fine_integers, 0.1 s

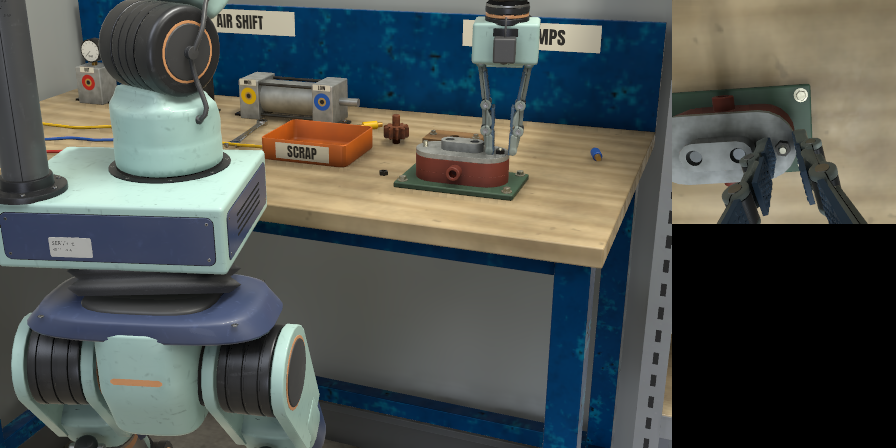R 367 -414 77, 1 0 -100, -8 -100 0, 21. Camera -1048 -367 487, 92 14 -36, 14 -99 -2
36661,-41444,7712,-31361,1181,-99,2123

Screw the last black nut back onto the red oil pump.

36665,-41438,8044,-31360,1197,-96,2125
